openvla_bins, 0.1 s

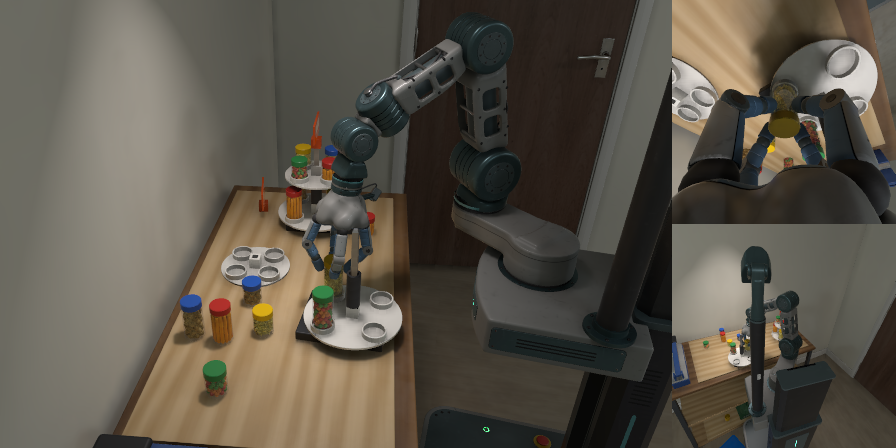R -4 81 1210, -14 91 40, 5 41 -91, 34, tips 0 -26 157, 27 0 157, 0 27 158, -27 0 158. Base. Camera 806, 2 -86 -51

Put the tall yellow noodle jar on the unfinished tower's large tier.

128 130 128 128 128 128 31 128 128 128 128 128 128 128 128 128 128 128 128 128 128 128
